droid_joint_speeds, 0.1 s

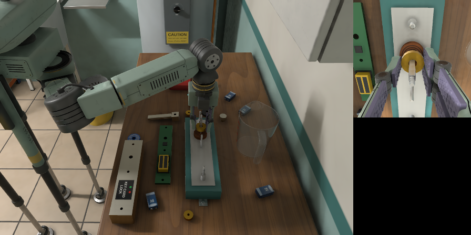R joints 61 112 -80 88 -68 100 -64, 734 -122 100, 0 0 -100, 100 9 0, 31. Torso joints 611. Base. Camera 730 -742 702, -9 73 -68, 99 10 -2

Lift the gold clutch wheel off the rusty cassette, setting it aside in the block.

[-0.07, 0.17, 0.12, -0.27, 0.12, 0.21, -0.10, 0.82, 0.000, 0.000, 0.000, 0.00]
